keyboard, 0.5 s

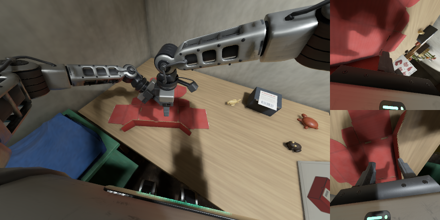R 9 357 302, 0 100 6, -7 6 -100, 70. L -3 408 358, 72 66 -23, 69 -69 21, 0. Base. Head 10 52. Camera 478, 0 79 62, 100 0 0

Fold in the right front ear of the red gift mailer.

R> d22 f2 s22 q18 l2 z20 L> a28 f4 s2 i4 e2 j9 z83
